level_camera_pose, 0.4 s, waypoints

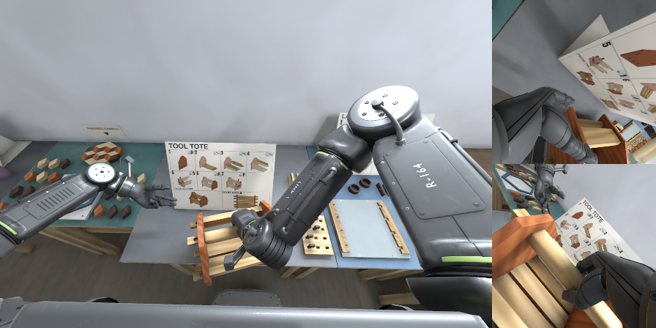R -16 527 174, -4 100 -2, -40 0 91, 11, tips 14 25 104, 20 50 105, 6 46 104, -9 38 49, -18 32 45. L -254 535 297, 99 10 -4, 10 -100 0, 81, tips 13 10 103, 20 -88 105, 5 -90 105, -8 -33 55, -18 -32 49. Base. Camera 735, 0 78 63, 100 0 0
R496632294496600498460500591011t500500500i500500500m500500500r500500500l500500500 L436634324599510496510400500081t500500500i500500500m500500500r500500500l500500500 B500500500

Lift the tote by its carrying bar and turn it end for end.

R495630287496600496434500575001t501530487i498486495m498491495r500499500 Li500498499m500501500
